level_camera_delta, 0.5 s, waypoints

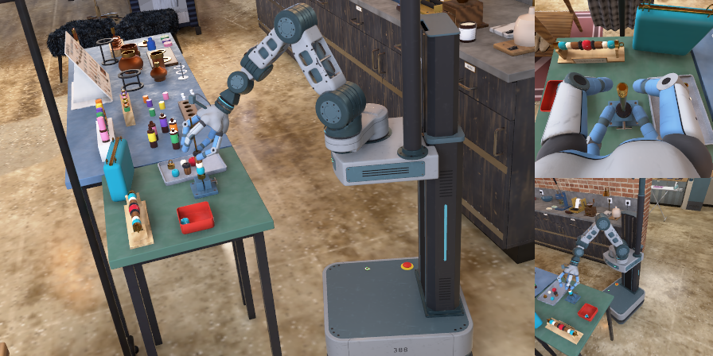R -346 856 1844, -69 70 -17, 32 50 80, 55, tips 0 -38 157, 34 0 156, 0 36 157, -36 0 157. Base. Camera 1013, -6 47 88, 99 12 0

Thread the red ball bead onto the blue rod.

R563500533500500500525t500489500i515500501m500513500r487500500 B500500500
